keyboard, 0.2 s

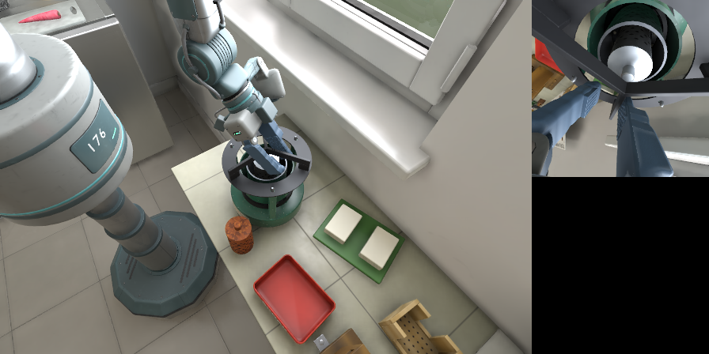R 29 468 365, 52 82 -22, 38 0 93, 32. Camera 1510, -2 83 55, 100 2 0

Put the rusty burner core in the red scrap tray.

> d1 r11 w1
